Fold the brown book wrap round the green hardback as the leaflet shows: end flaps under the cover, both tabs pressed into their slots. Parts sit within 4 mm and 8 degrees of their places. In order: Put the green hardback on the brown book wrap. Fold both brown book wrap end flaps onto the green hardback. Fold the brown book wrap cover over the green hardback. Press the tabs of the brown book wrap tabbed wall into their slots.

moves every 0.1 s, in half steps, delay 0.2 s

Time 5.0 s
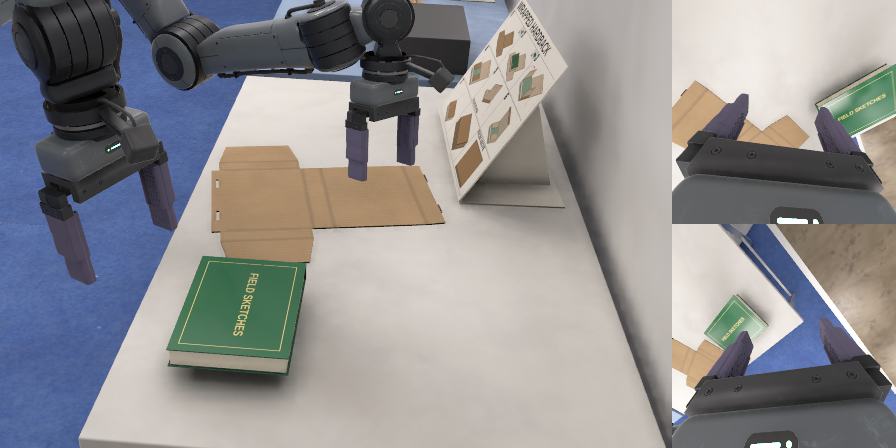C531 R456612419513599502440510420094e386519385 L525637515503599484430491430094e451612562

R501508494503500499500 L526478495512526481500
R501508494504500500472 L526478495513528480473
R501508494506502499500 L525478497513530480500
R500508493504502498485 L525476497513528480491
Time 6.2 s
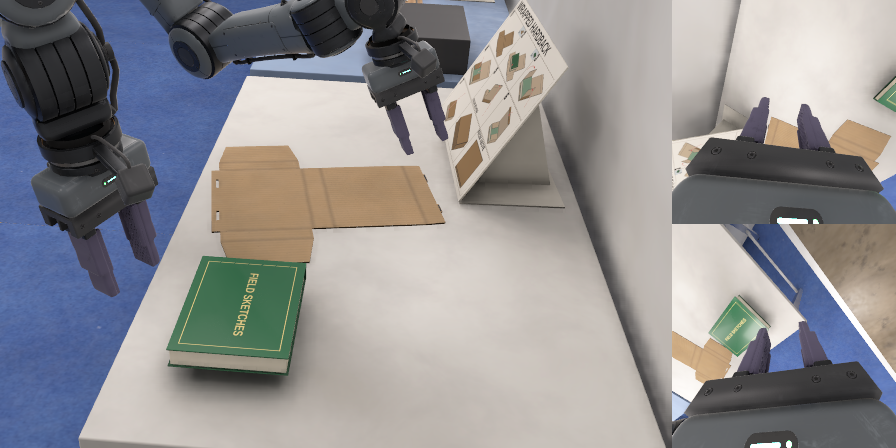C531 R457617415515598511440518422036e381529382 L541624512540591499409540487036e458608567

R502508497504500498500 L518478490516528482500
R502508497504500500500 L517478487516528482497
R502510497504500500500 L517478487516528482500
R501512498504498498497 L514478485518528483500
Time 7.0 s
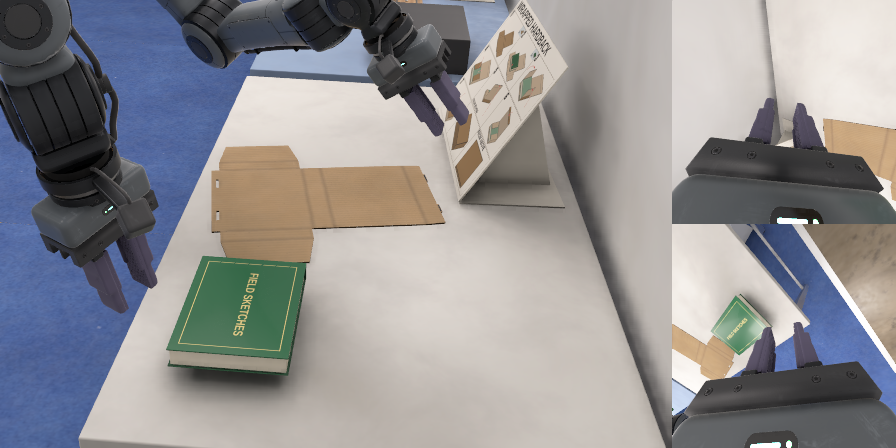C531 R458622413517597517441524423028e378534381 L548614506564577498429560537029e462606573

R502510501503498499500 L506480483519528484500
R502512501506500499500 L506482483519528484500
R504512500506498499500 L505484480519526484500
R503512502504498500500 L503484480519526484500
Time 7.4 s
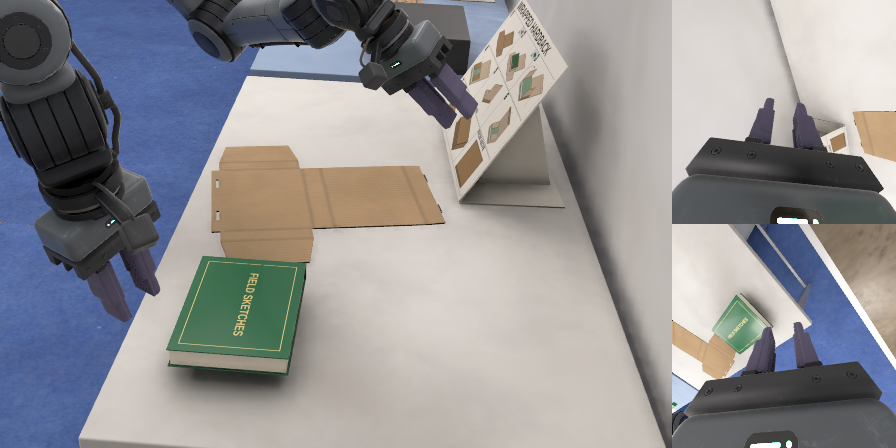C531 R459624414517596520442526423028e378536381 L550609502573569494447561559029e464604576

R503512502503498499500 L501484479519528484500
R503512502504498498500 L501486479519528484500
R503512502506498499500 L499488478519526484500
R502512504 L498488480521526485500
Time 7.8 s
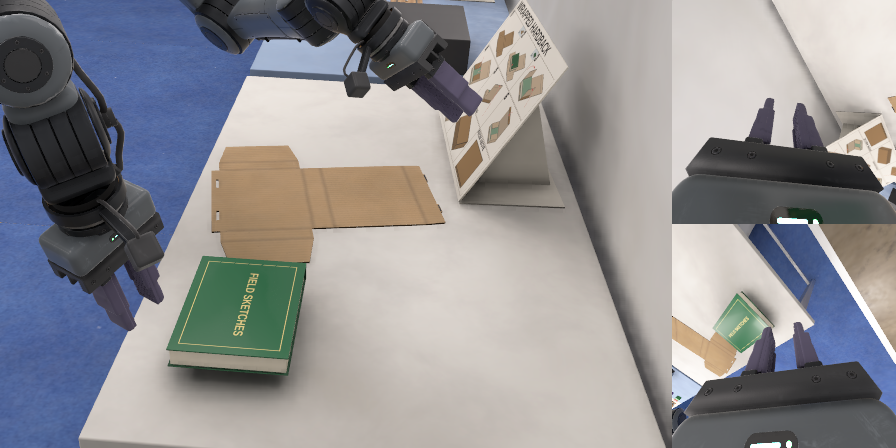C531 R459627414517596524443529423028e379539380 L551606498579560488469555577029e466602580

R502512504503498499500 L498488480521526485500
R502512504504498498500 L495490478521526485500e516480519
R504512505506498499500 L493492477522526483500e516478519
R506512506506496499500 L492494479522526483500e513482517
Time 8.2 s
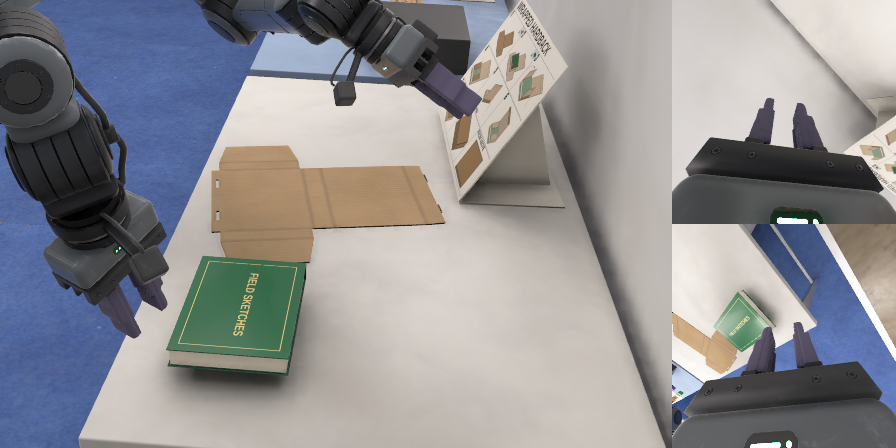C531 R460630415517595527445532423028e379542380 L550603493583553481492544590029e469598583

R504514505 L489496479521526485500e512482515
R502512504503498499500 L489496479521526485500e512482515
R503512507506496499500 L489496476521526485500e513480513
R504512505e504534500 L489500479520524487500
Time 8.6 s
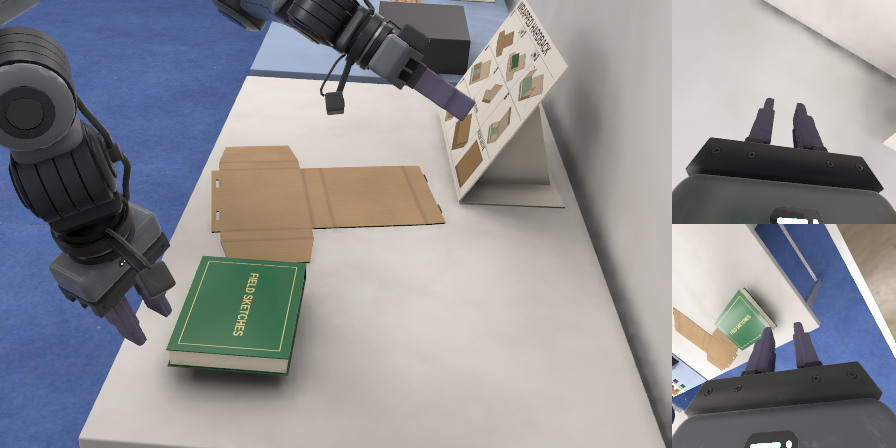C531 R461633416518594531446535423028e378551380 L548602488584546473515527595029e472594587

R504508505e504522500 L493500489513514491500
Re502506501
R498500499500498500500
hold
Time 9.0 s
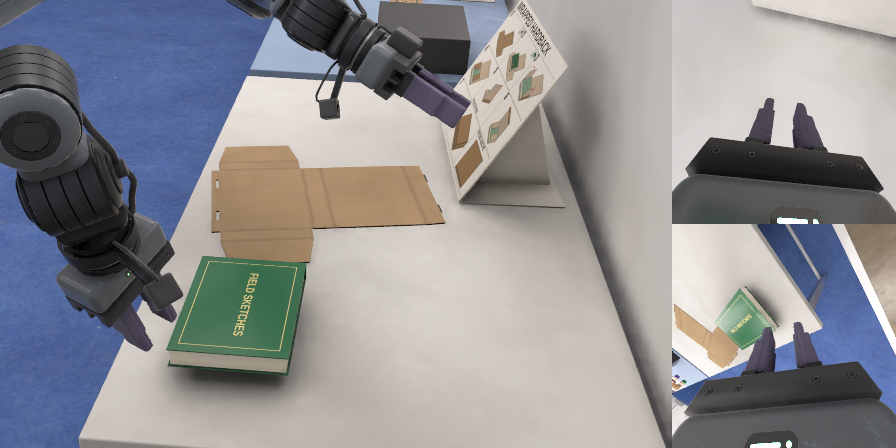C531 R462635417517593533448537423028e379555380 L546602485584543467530514594029e474590589

hold
hold
hold
R502504504503500499500 L494502491511512493500
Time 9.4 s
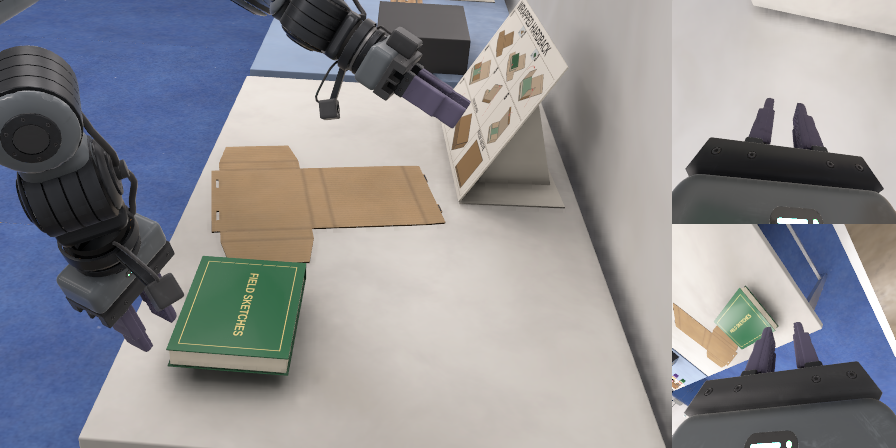C531 R461635417517593533449537423028e379555380 L546602485584543467530514594029e474590589

R505510508503498499500 L486504482520522487500
R504514509503496499500 L483504482523526486500
R506514509504496498500 L483504482523526486500
R505514508506496499500 L481508481521526485500
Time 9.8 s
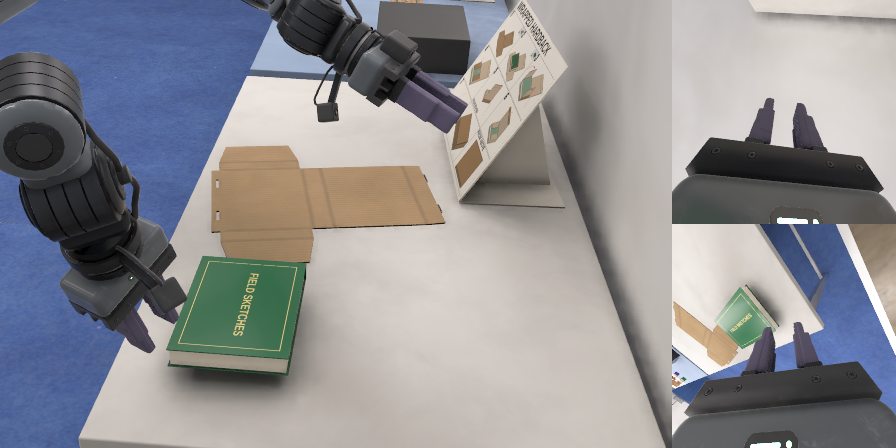C531 R462636418517592535450539423028e379559380 L544603482582541461543500590029e476587591

R504512509504496500500 L480510483522526483500
R505512510503496499500 L479512485524526484500
R507512511504494498500 L479514485523526486500
R505514510504494498500 L478516486521526485500
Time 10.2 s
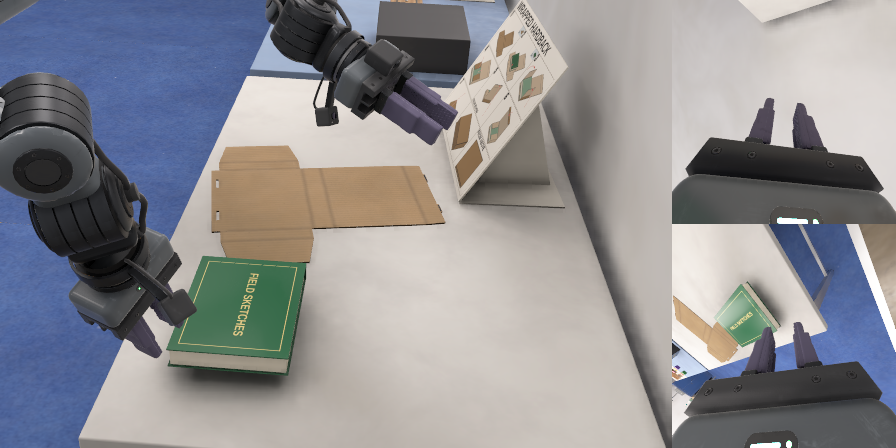C531 R463639420517591539453542422028e380565381 L539605478579539452559478578029e478582593

R505514510503496499500 L475518487521526485500
R505512510503496499500e506512501 L474518489523526486500
R507512511504494498500e509508501 L474520489523526486500e510476506
R507512511504494498500 L473522490523526486500
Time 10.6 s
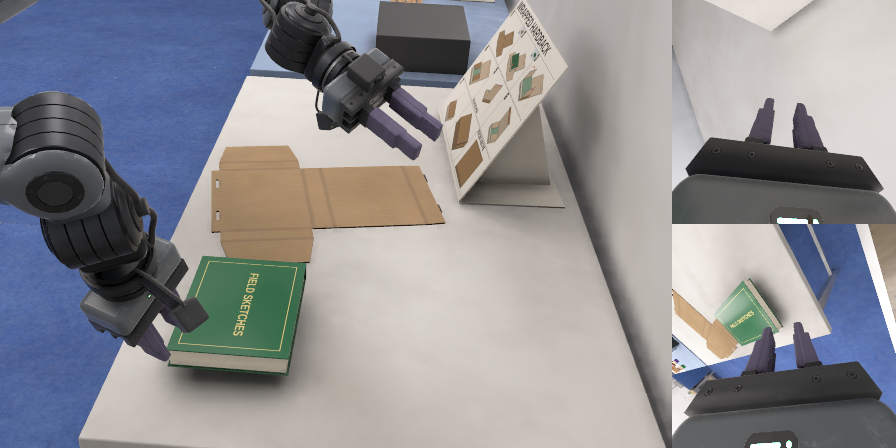C531 R465642423516589542456544422028e382569382 L534609475572539443569459560029e480578595

R506512513503496499500 L473522495521526485500
R504514512503496499500 L472526496521526485500
R506514513503494499500 L471526498523528486500
R509512513504494498500 L471528498522528488500
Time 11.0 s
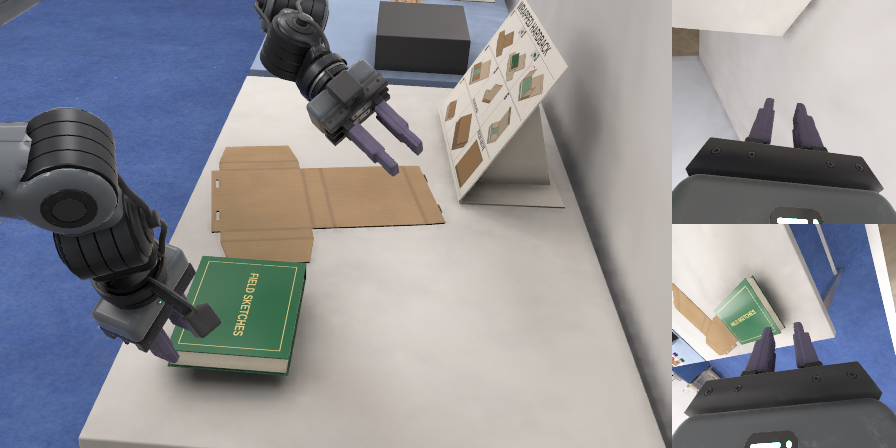C531 R466645425515588545460547421028e384572383 L528614473565541436573442537029e481574596

R508512514504494498500e510510504 L469528500522528488500
R505514515503494499500e512508503 L467530503520528487500
R508512514501494498500e512508503 L468534506520528487500
R508512514502492497500e510510504 L469534509522528488500
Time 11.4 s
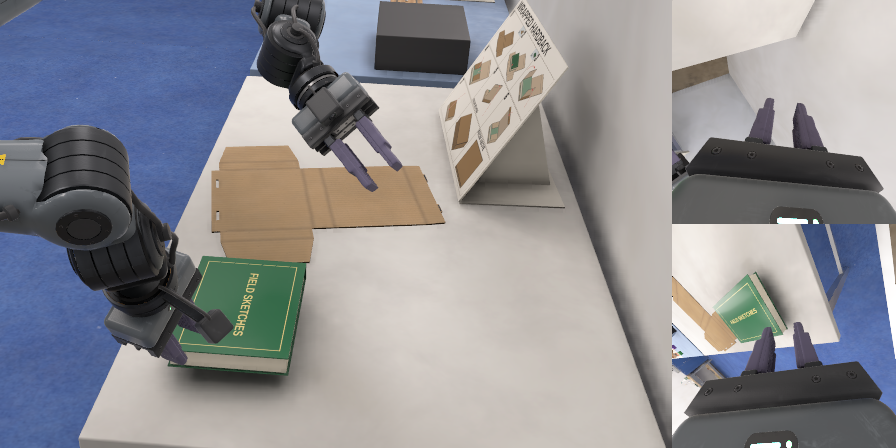C531 R467648428514587548464549421028e386576384 L521620473555546431571431510029e482570598

R508512514504492498500e513514506 L466534509522528488500
R507512516503494499500e513512506 L465536511520528487500
R507512516501494498500e514508504 L464538516519530488500
R508512514501492498500e514508504 L463538517520530491500
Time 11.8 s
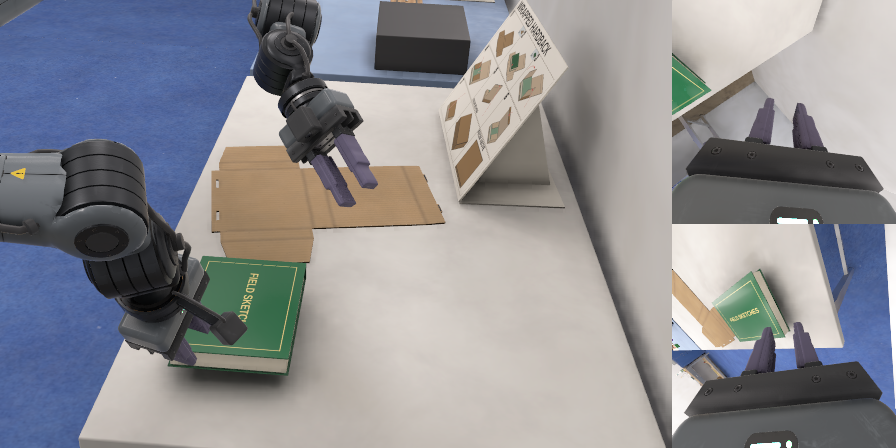C531 R469651432512586550469551420028e389578385 L513628475545553428563424483029e482567599

R507512516503492499500e516510505 L464538520521530489500
R508512517504492498500 L464538524519530488500
R508512517502492497500 L461538528518530490500e502482508
R508512517501492498500 L460538529519532493500e502480504
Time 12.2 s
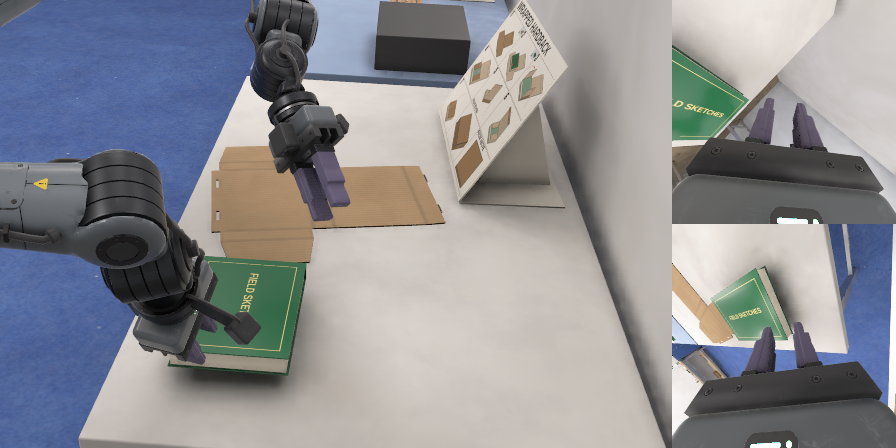C531 R471654435511585552475553419028e393580386 L505637480533561427550424459029e483564601

R508512517501492498500e517506506 L461538532519532493500e501484506
R508512517501492498500e517502503 L461540537517532492500e500486507
R507512516501490498500e518506504 L457542539518532494500
R508512517502490497500e519510507 L458540540518534494500
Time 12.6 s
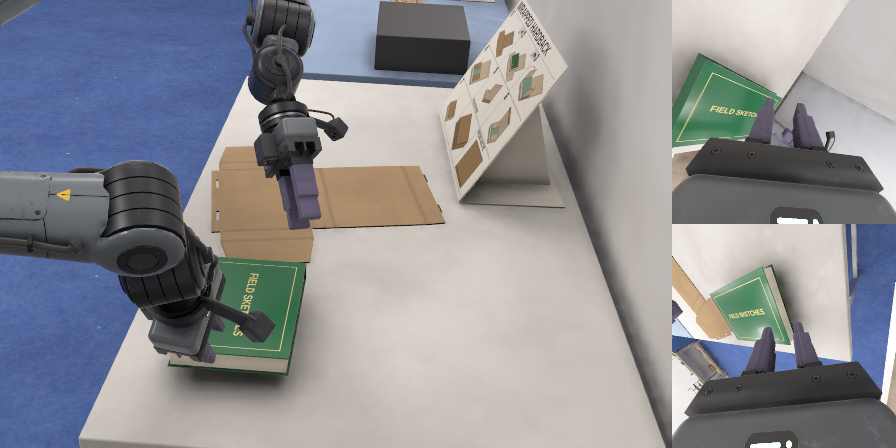C531 R472656439508584554481554418028e396582388 L496645487519569430532428438029e483560603

R508510517500490496500 L462538542518534494500
R508512517499490497500 L460538546517532496500
R508512517501492498500 L458538545515532495500
R508510517501492498500 L461538544515532495500
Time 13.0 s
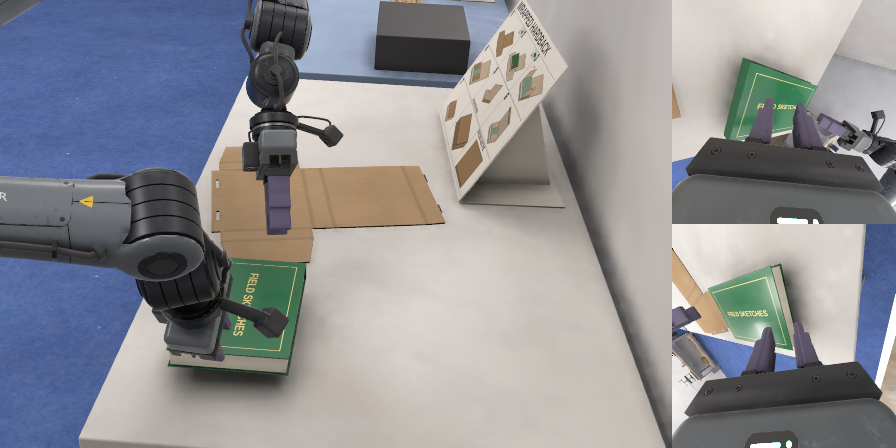C531 R474659443506583555489555417028e400585390 L487654497505577437511436424029e483558604

R506510513501492498500 L466534535514526497500e497510508
R505506508e511498502 L480518521508516498500e497516508
L493506507
hold
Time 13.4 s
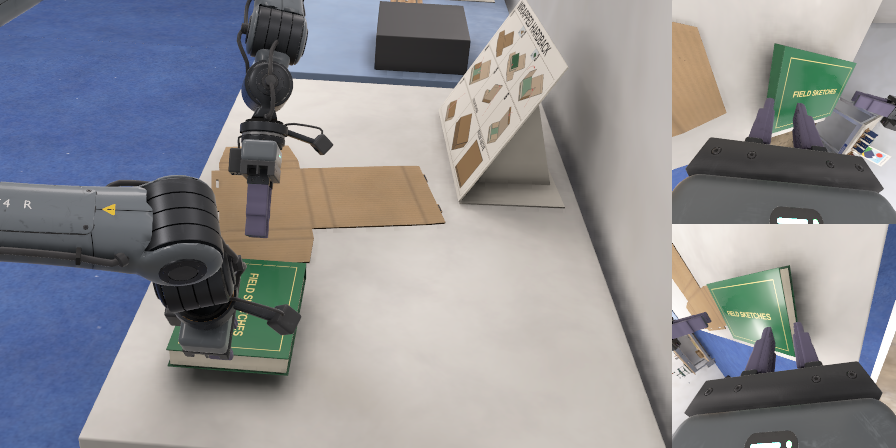C531 R476661446504583556494556418028e403586391 L480661505496583444494444418029e483559605

hold
R499516506 L500516493
R500530512 L500530486
R500536514 L498536485
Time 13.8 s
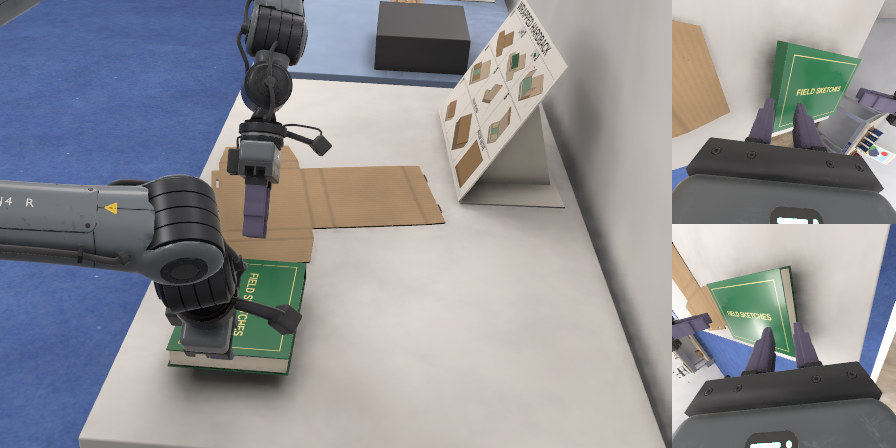C531 R476662446504583556494556417028e404587392 L480662504496583444494444417029e483560604

R501534513 L501534484
R503524511 L500526488
R502516508 L499514490
R501510510 L499508487
